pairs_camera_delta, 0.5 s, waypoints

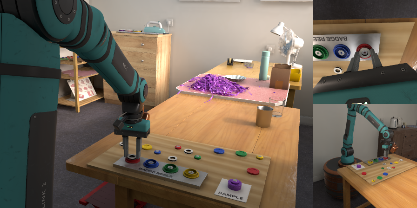R -82 169 1043, -3 96 29, -97 -9 21, 32. Camera 508, 3 -96 -29

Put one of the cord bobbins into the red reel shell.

position x=+0 y=+1 z=+0 rotation rx=-0.1 ry=-0.1 rz=+0.1 grip=+12
